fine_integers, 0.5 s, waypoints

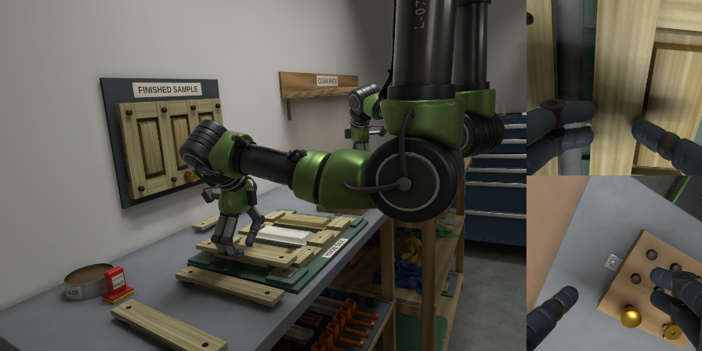R 388 -443 92, 0 0 -100, -56 83 0, 65, tips 0 -42 146, 12 40 147, -12 40 147. L 434 149 34, 0 0 -100, -1 -100 0, 29, tips 0 22 128, 12 -23 131, -12 -23 131. Base. Camera 3 678 320, 56 -81 -19, -83 -55 -9
38806,-44295,9165,-9181,30002,1,6470,0,-4165,14562,1151,4016,14677,-1151,4014,14679,43398,14925,3395,-31382,154,-68,2867,0,2245,12830,1151,-2330,13092,-1152,-2333,13071,0,0,0

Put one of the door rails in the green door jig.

38808,-44297,9161,-9181,30005,-5,6468,0,-4158,14574,1151,4102,14675,-1152,4100,14678,43202,15164,2543,-31518,62,-167,1413,0,45,11330,1151,-430,12093,-1152,-433,12071,4,11,1
